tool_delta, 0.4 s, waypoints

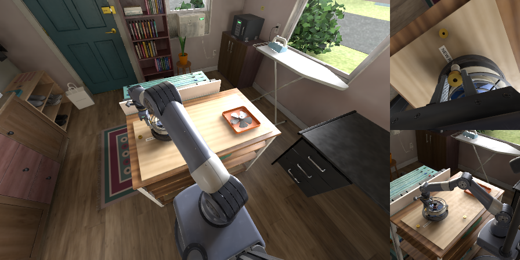R -299 634 561, -1 100 0, -14 0 99, 29. Base. Head -22 52. Camera 796, 0 79 62, 100 0 0

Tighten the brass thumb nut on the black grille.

R498500500500500603492 B500500500 E501499
